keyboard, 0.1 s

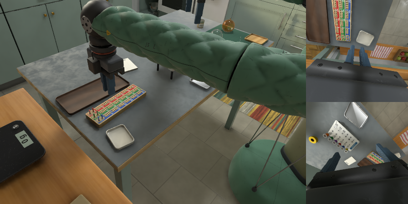R 161 288 827, 0 100 0, 15 0 -99, 110. L -116 409 513, 1 100 0, 67 -1 -74, 16. Camera 1386, 3 66 75, 100 -4 0

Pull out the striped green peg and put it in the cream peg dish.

L> a14 f16 w10 q2
